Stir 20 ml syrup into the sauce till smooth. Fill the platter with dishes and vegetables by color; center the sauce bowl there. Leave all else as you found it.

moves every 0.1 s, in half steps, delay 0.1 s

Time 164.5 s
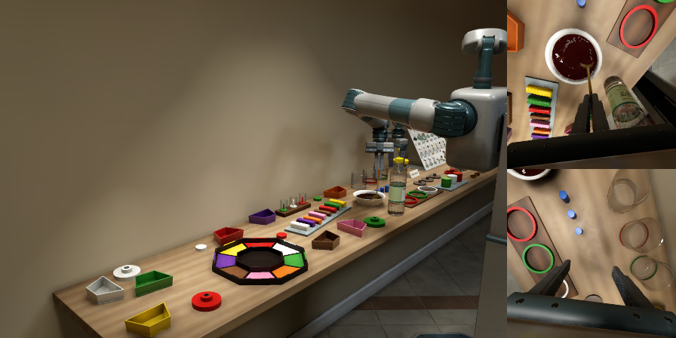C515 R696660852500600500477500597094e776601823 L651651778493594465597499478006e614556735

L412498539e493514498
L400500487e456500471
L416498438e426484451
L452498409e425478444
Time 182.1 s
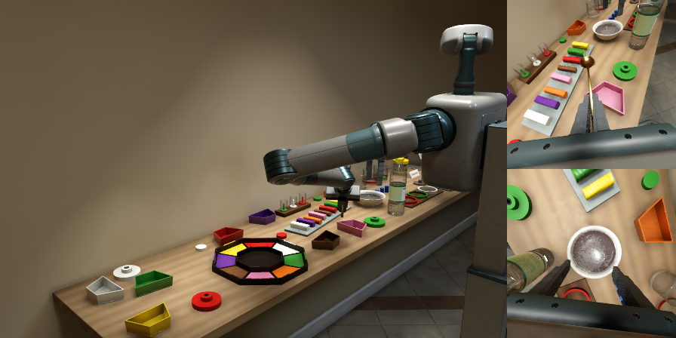C515 R650660790500600500477500597094e730600761 L591660695516571569597500478006e521586594

Le496470521
L496498495e494464519
L478498484500496500500e492476486
L451498472500490500500e491486452
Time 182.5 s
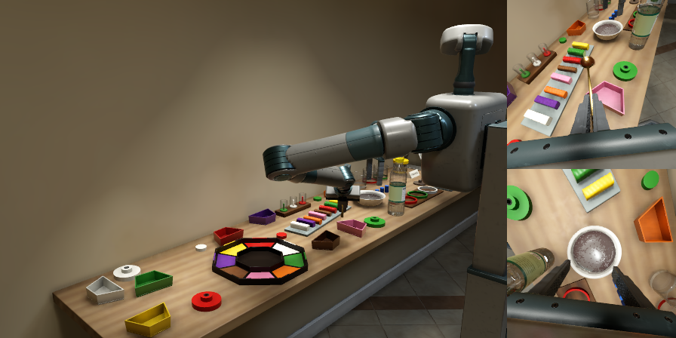C515 R650660790500600500477500597094e730600761 L591660694516571569597500478006e520582596

L413498450500482500500
L382498433500476500500
L360498420500472500500
L349498416500470500500
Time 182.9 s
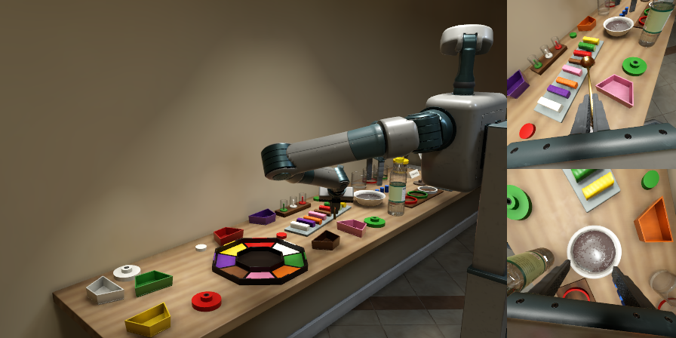C515 R650660790500600500477500597094e730600761 L576660686509571570599499488006e518579577

L345498414500470500500
L347500412501470502500
L347498412501470502500
L345498414501470502500
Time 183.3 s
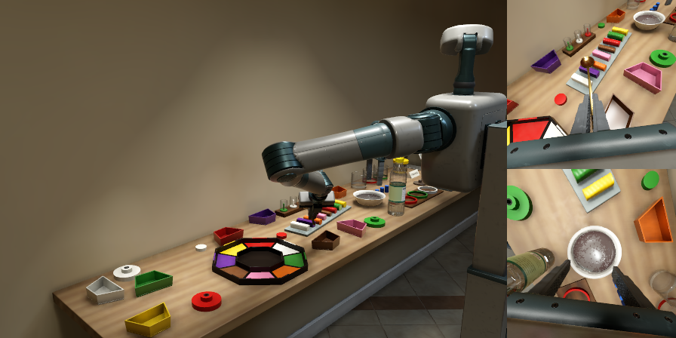C515 R650660790500600500477500597094e730600761 L553660674499571570600499503006e520574559

L345498414500470500500
L346500411500468500500
L347498412500468500500
L347498412498468501500
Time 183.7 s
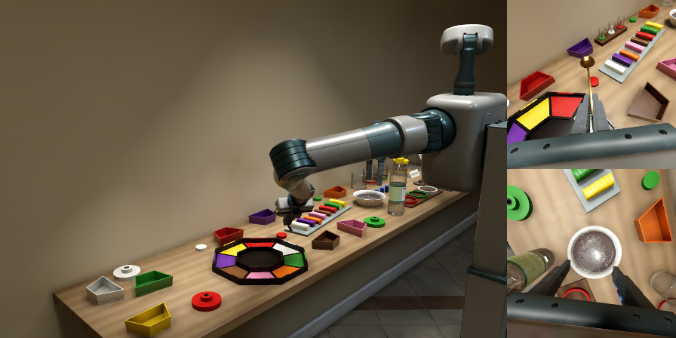C515 R650660790500600500477500597094e730600761 L524660658485571569597499522006e526567537

L347498412498470501500
L346498411500470503500
L346498411501470502500
L347496410501468502500
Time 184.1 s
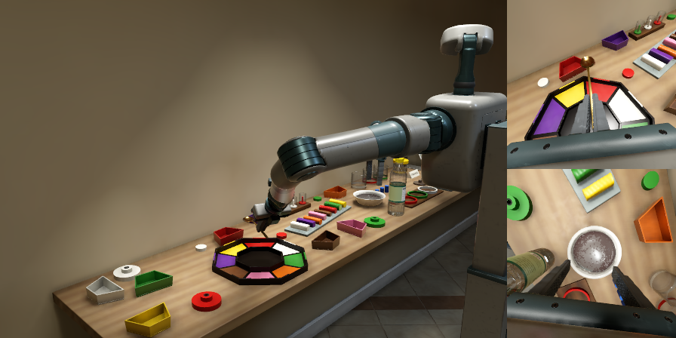C515 R649660789500600500477500597094e730600761 L501660645474571565593499537006e529565531

L346496411500468500500
L348496411498468501500e502498499
L350496413498470501500e496498505
L352498413498470501500e489492518
